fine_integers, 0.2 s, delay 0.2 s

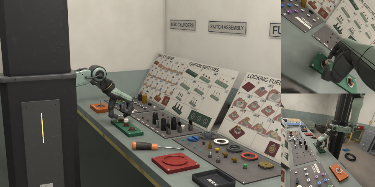R 151 -380 853, 0 1 -100, 15 -99 0, 16, tips 22 31 130, 23 78 131, 8 53 78, -13 50 69. Base. Camera -1456 63 1347, 92 -31 -22, -32 -95 -1
15122,-38007,85314,-31279,-2320,-38,1583,2228,3063,12953,2339,7785,13085,784,5328,7800,-1345,5032,6948,0,0,0

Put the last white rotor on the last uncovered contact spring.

15121,-38009,86931,-31279,-2321,-37,1436,2227,3281,12906,2306,7927,13084,784,5268,8874,-1340,4816,7796,16,2,-5
